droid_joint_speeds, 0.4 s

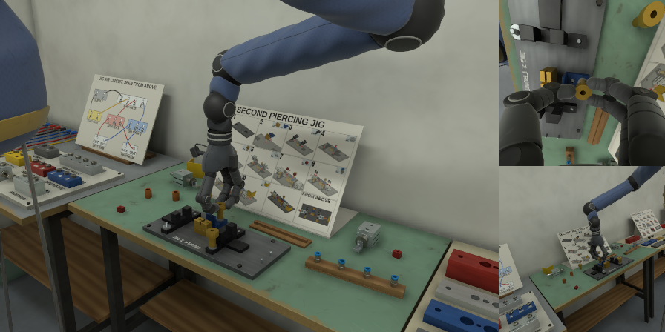R joints 68 51 -97 113 -74 -22 167, 593 -277 56, -1 0 -100, 96 -29 -1, 16, tips 0 -21 158, 15 17 160, -15 19 160. Torso joints 883. Base. Camera -317 -604 521, 91 25 -34, 27 -96 2

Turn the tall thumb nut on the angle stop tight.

[0.01, 0.00, -0.01, 0.00, 0.01, 0.01, -0.34, 0.86, 0.000, -0.028, 0.009, 0.000, 0.024, 0.009, 0.000, 0.029, 0.009, 0.000, 0.000, 0.000, 0.000]
